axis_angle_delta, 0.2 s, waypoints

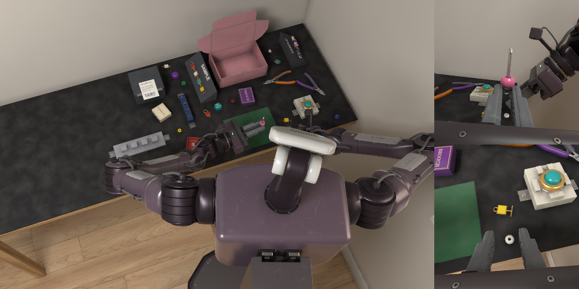R 520 -157 59, 65 14 -75, 21 -98 0, 32. L 482 -15 142, 42 -91 4, -91 -42 0, 11. Base. Camera -279 158 1521, 45 -1 -90, 1 -100 2

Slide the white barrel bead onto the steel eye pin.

right position: 0.6 0.0 -1.2
left position: 0.0 0.0 0.0; rotation: 0.32 -0.95 -0.02 0.1; gripper: 0.0
base: 0.0 0.0 0.0
